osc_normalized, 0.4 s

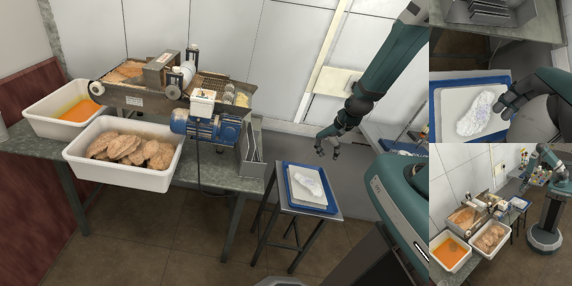R 16 -401 939, -37 24 -90, 45 -80 -40, 40, tips 15 19 124, 21 74 125, 4 74 125. Base. Camera 517 288 1465, -7 -80 -60, -99 -1 12

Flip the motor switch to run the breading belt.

[0.103, 0.027, 0.220, 0.008, -0.038, -0.077, 0.37, 0.001, 0.024, -0.003, 0.000, -0.026, -0.003, 0.000, -0.016, 0.000, 0.000, 0.000, 0.000]
